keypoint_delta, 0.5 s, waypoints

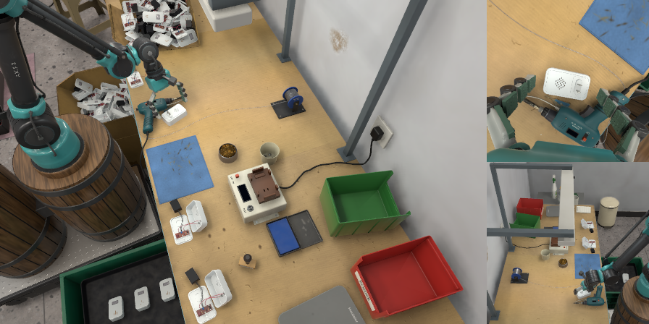R -290 987 869, 21 95 -22, -73 0 -69, 116. Camera 1028, -1 85 53, 100 1 0

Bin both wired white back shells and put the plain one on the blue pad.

R505523494500500500500500500
